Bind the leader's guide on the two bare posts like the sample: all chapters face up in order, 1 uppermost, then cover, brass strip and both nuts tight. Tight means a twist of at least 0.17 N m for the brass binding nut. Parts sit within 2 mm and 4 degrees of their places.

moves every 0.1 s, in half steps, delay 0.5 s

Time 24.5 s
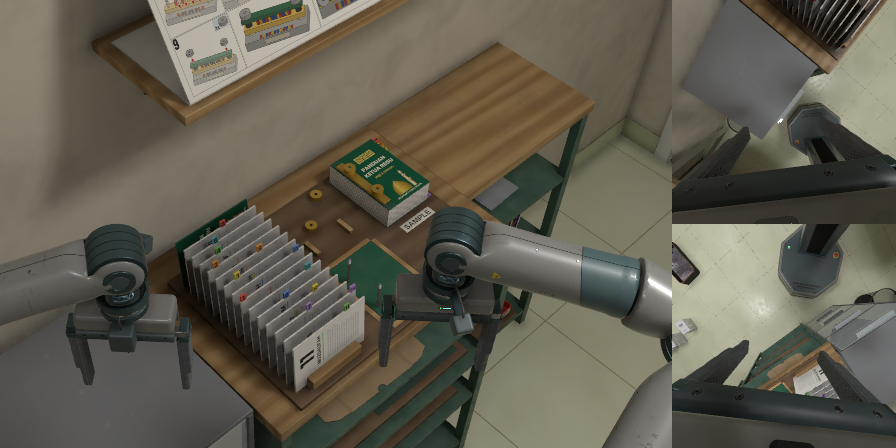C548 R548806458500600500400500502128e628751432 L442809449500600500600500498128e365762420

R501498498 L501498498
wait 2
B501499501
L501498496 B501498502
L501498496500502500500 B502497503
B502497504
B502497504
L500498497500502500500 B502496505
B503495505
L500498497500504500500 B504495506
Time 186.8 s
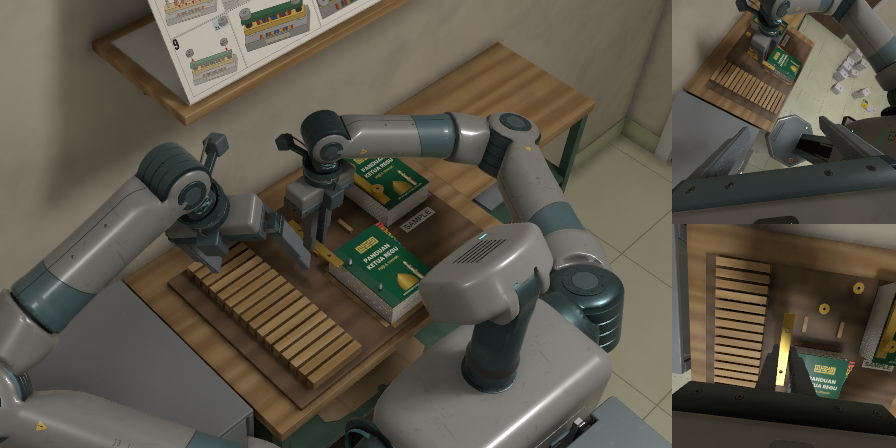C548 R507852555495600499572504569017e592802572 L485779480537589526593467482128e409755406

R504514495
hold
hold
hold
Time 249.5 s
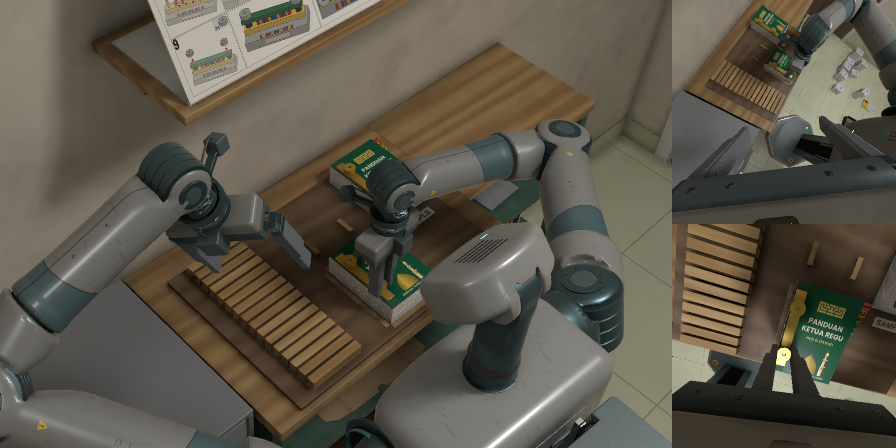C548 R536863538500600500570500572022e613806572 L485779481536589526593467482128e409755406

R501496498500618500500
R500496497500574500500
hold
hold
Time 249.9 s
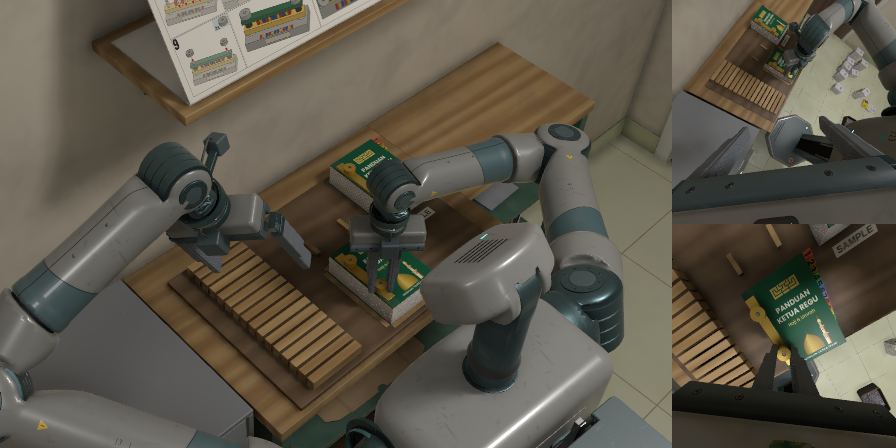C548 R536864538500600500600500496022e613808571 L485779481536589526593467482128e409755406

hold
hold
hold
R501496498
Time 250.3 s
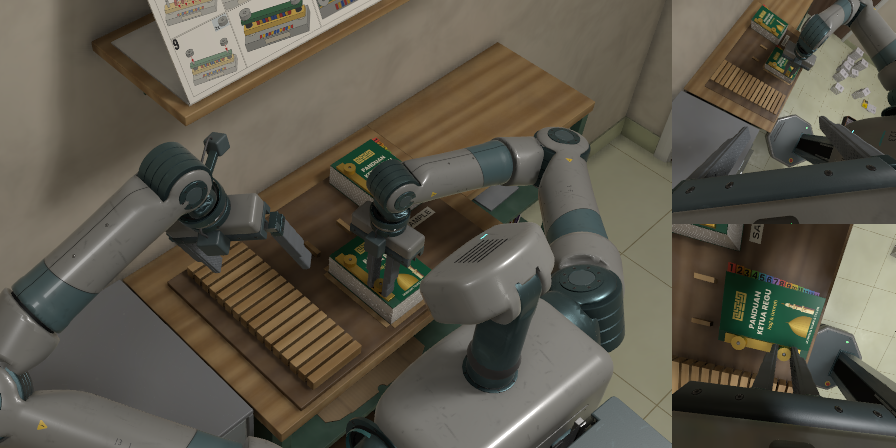C548 R536864538500600500574500432022e613810571 L485779481536589526593467482128e409755406

R501496498500500500510
hold
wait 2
R501500498500476500500
R501500498500430500500
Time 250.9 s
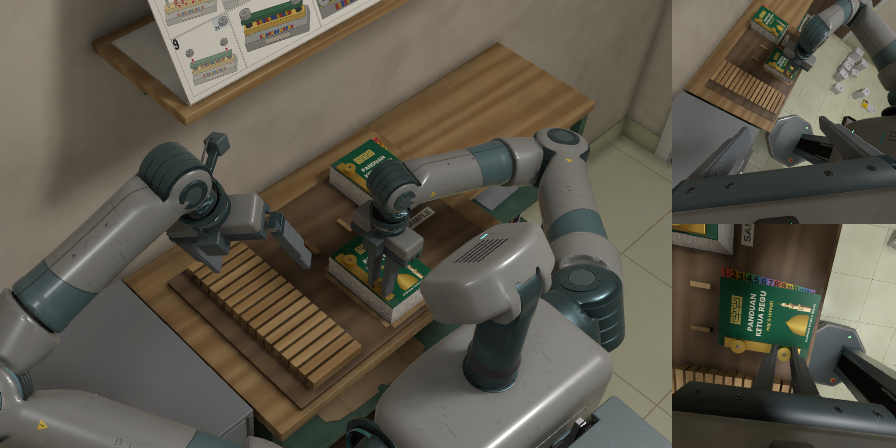C548 R536864538500600500571500429022e613810571 L485779481536589526593467482128e409755406

R501498498500390500500
R501498498500366500500e499484504
R501498498500360500500
R501498498502356501500
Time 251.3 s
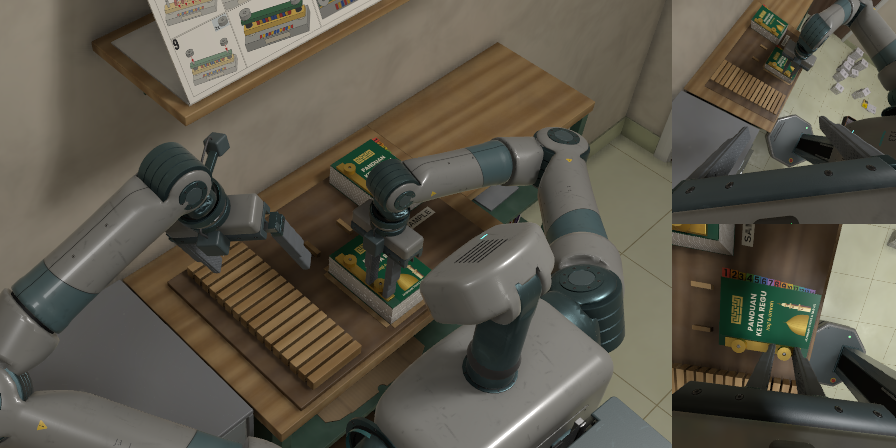C548 R536863538500600500571500429032e613810571 L485779481536589526593467482128e409755406

R500498497500356500500
R502498497500356500500
R502498497500356500500e500484503
R501498498500356500500
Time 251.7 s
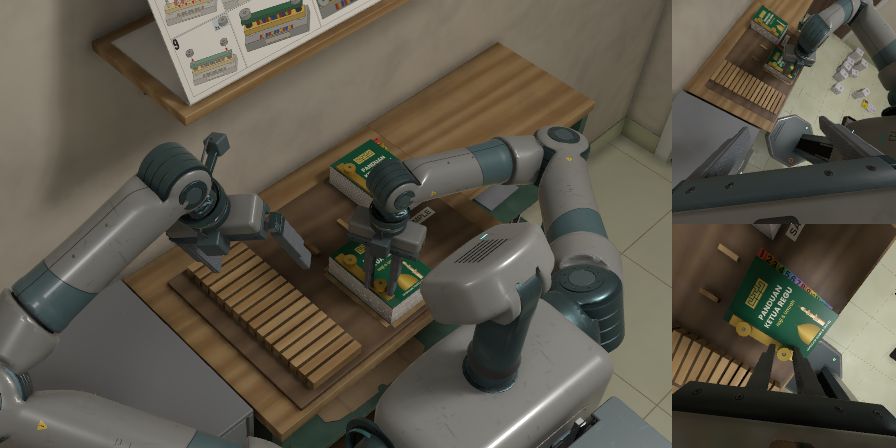C548 R536863538500600500596500473032e613809571 L485779481536589526593467482128e409755406

R501498498500358500500
R500498497500358500500
R501498498500358500500
R501498498500356500500e500486503
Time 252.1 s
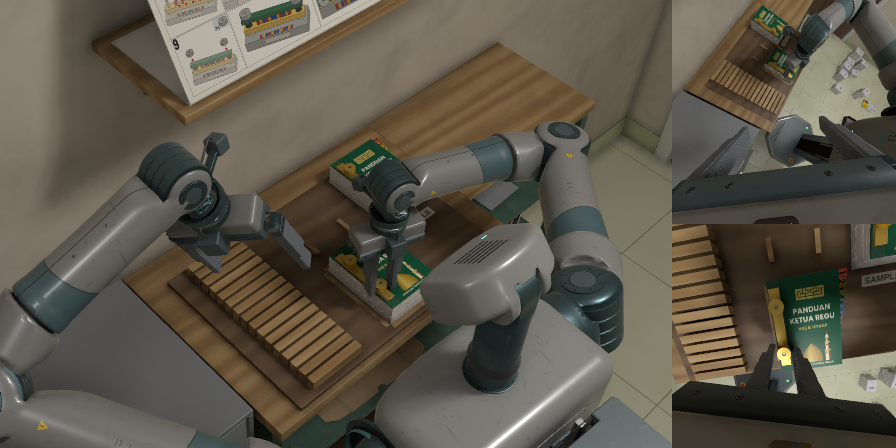C548 R536863538500600500590500544032e613807572 L485779481536589526593467482128e409755406

R501498498500356500500
R501498498500356500500
R501498498500356500500
R501498498500356500500
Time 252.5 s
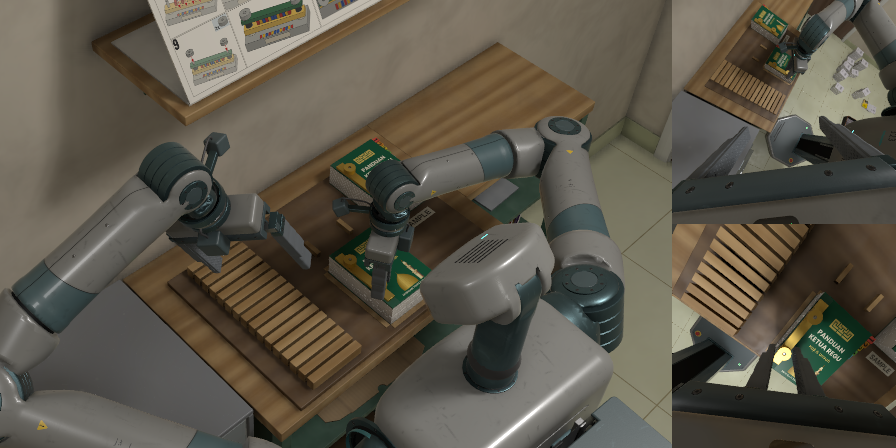C548 R536863538500600500518500598032e613804572 L485779481536589526593467482128e409755406

R501498498500356500500
R501498498500356500500e499488502
R501498498500356500500
R501498498500358500500
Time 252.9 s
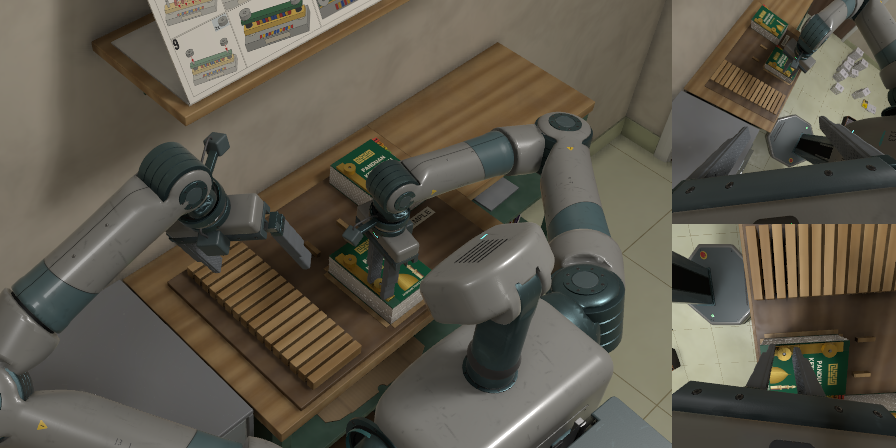C548 R536863538500600500439500579032e613802572 L485779481536589526593467482128e409755406

R501498498500358500500
R501498498501356498500e498488503
R501498498501356498500
R501498498501356498500
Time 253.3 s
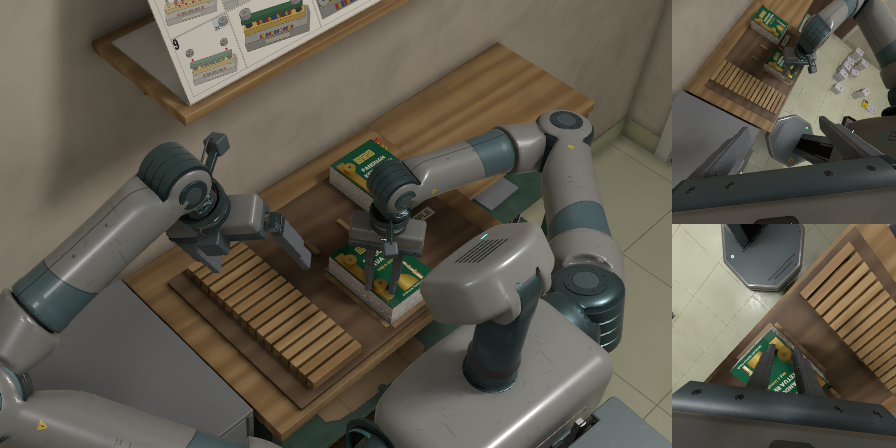C548 R536863538500600500400500507032e613801573 L485779481536589526593467482128e409755406

R500498497500382500500
R500498497500426500500
hold
hold
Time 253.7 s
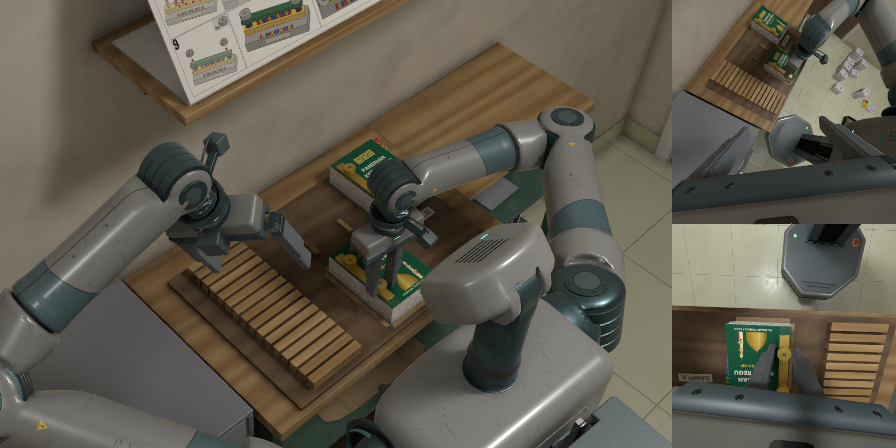C548 R536863538500600500428500431032e613799573 L485779481536589526593467482128e409755406

R501498498500498500468
hold
hold
hold
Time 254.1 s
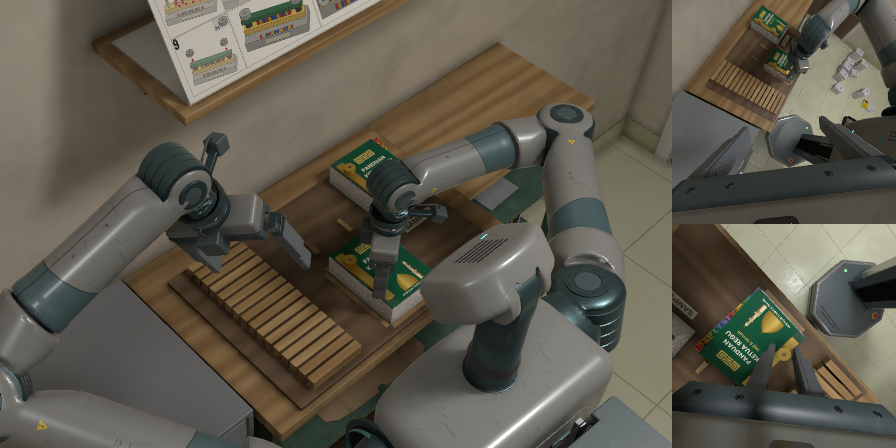C548 R536863538500600500490500401032e613798573 L485779481536589526593467482128e409755406

R501498498500526500500
R501498498500570500500
R501498498500612500500e500506500
R501498498500634500500
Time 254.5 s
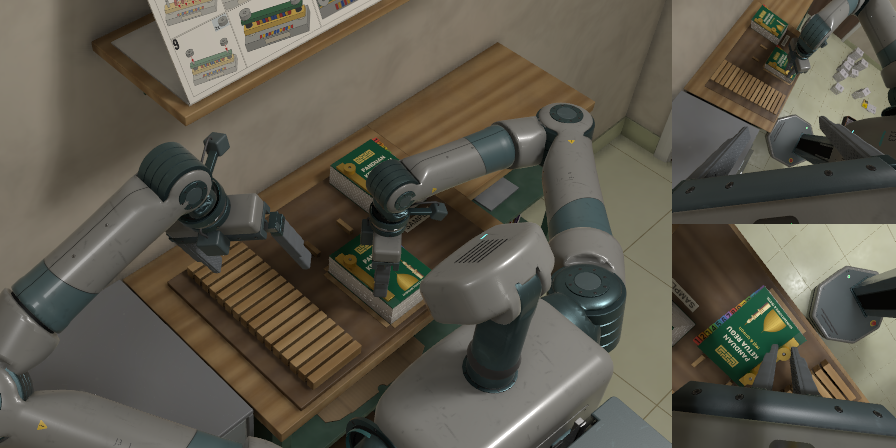C548 R536863538500600500494500400023e613798573 L485779481536589526593467482128e409755406

R501498498500640500500
R501498498500642500500e500506500
R501498498500644500500
R501498498502644501500
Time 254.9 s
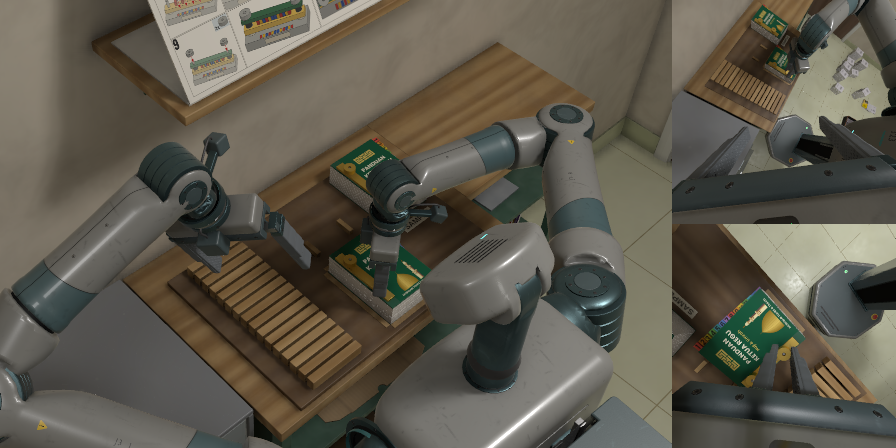C548 R536863538500600500480500402022e613798573 L485779481536589526593467482128e409755406

R501498498502644501500
R501498498502644501500
R501498498500644500500e498508499
R501498498502644501500
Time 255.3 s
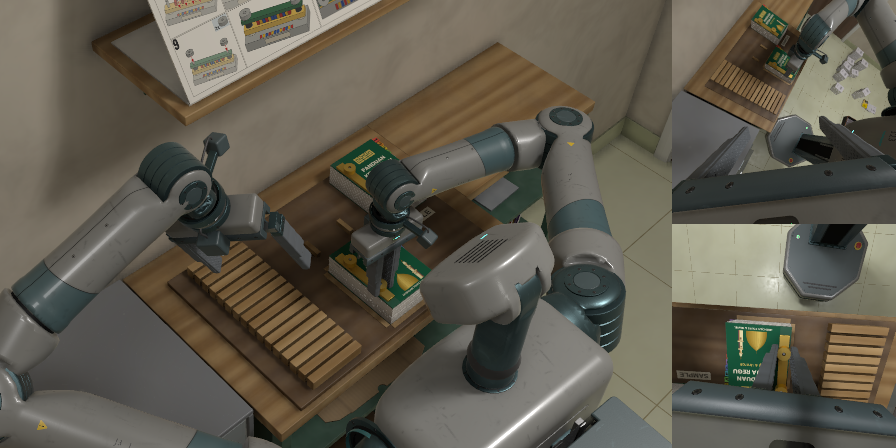C548 R536863538500600500416500445022e613800573 L485779481536589526593467482128e409755406

R501498498502644501500
R501498498502644501500
R501498498502644501500
R501498498502644501500e498508499
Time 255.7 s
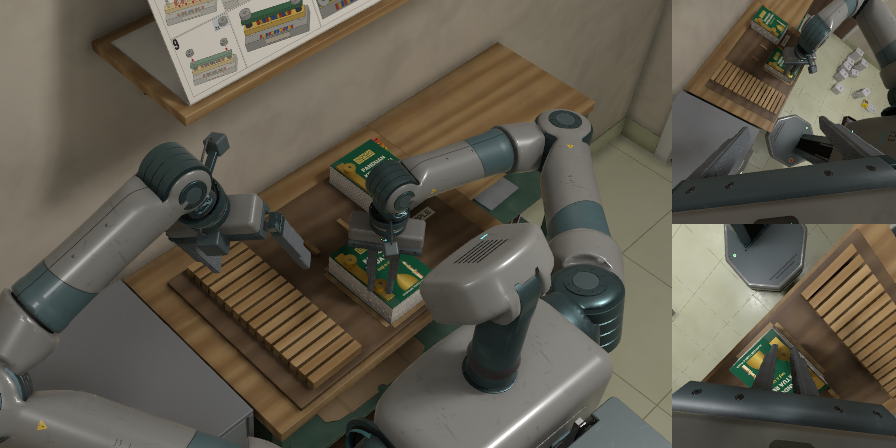C548 R536863538500600500401500515022e613801573 L485779481536589526593467482128e409755406

R501498498502644501500
R501498498502642501500
R501498498500642500500
R501498498500644500500
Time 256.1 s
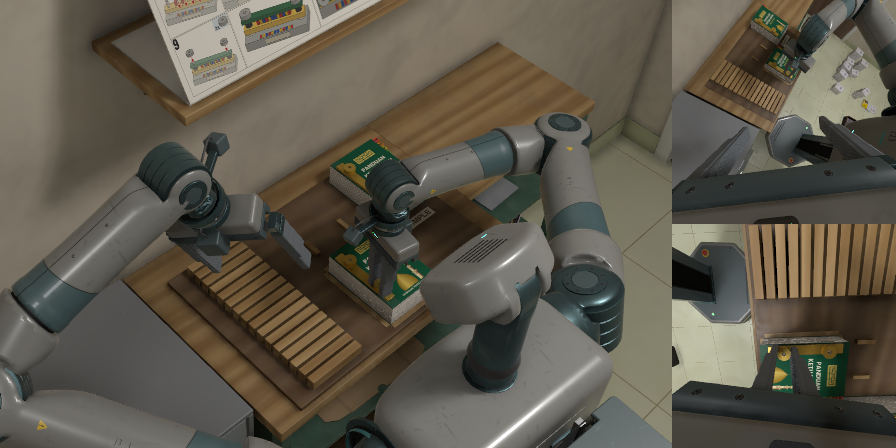C548 R536863538500600500454500589022e613803572 L485779481536589526593467482128e409755406

R501498498500644500500e498510499
R501498498500644500500
R501498498500644500500
R501498498500644500500
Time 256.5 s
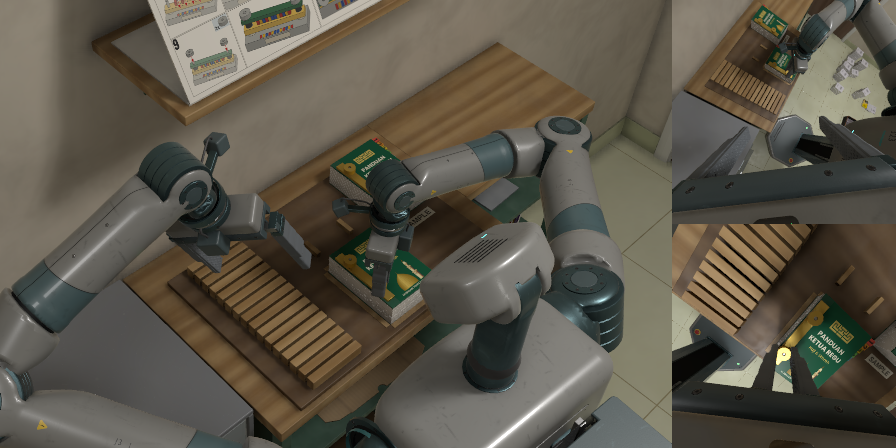C548 R536863538500600500535500594022e613805572 L485779481536589526593467482128e409755406

R501498498500644500500e497510498
R501498498500644500500
R501496498500618500500
R501496498500574500500
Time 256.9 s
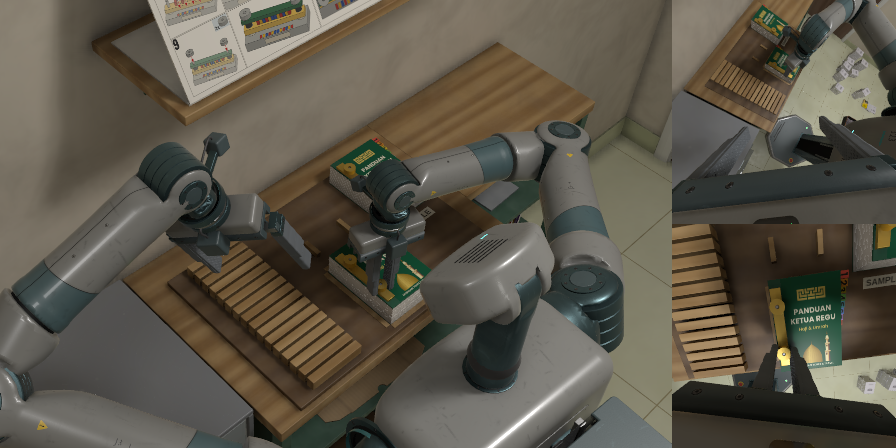C548 R536863538500600500593500537022e613807572 L485779481536589526593467482128e409755406

hold
hold
hold
hold
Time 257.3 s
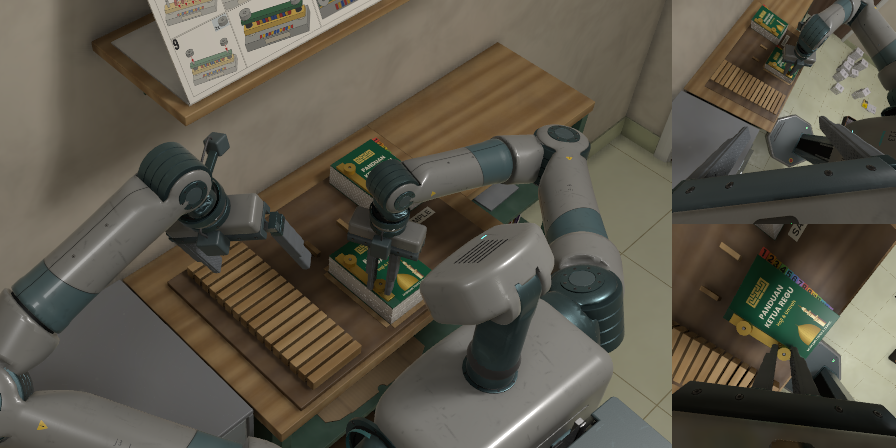C548 R536863538500600500590500456022e613809571 L485779481536589526593467482128e409755406

hold
hold
hold
hold
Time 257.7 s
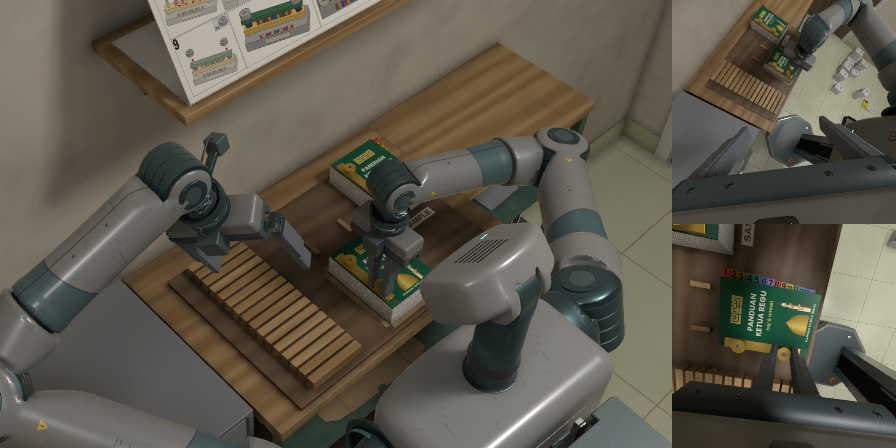C548 R536863538500600500571500429022e613810571 L485779481536589526593467482128e409755406

hold
R501496498500500500510
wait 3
R501498498500476500500
R501498498500432500500
R500498497500390500500
R500498497502366501500e498486503
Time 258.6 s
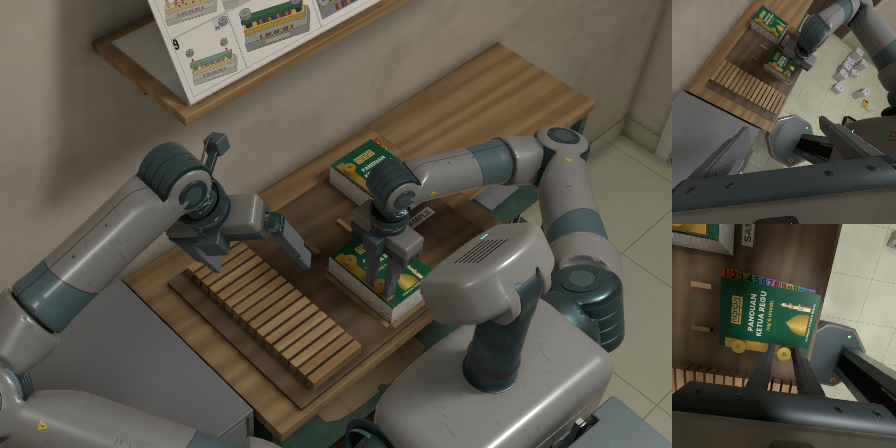C548 R536863538500600500571500429032e613810571 L485779481536589526593467482128e409755406

R500498497502358501500
R501498498500356500500
R501498498500356500500
R501498498500356500500
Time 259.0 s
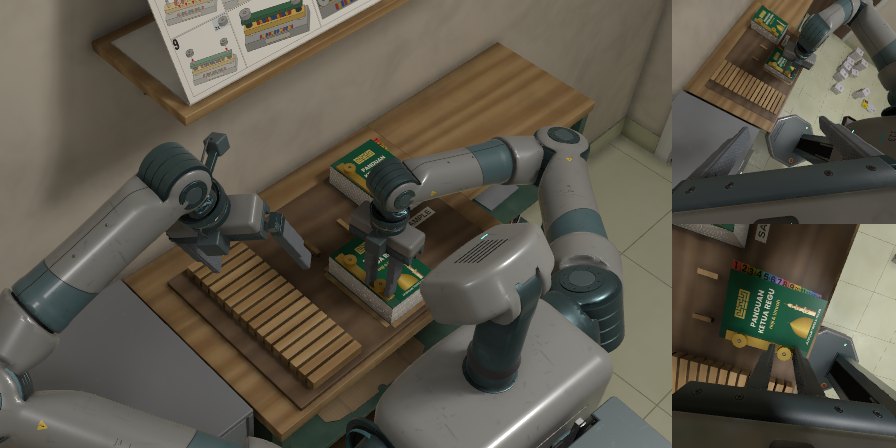C548 R536863538500600500584500446032e613809571 L485779481536589526593467482128e409755406

R501498498500356500500e500484503
R501498498500356500500
R501498498500358500500
R502498497500358500500
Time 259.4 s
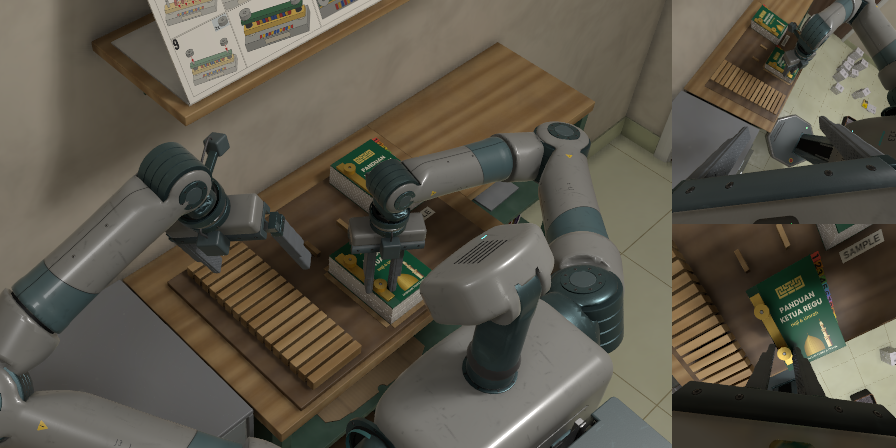C548 R536863538500600500597500524032e613807572 L485779481536589526593467482128e409755406

R501498498500358500500
R501498498500356500500
R501498498500356500500e502484504
R501498498500356500500
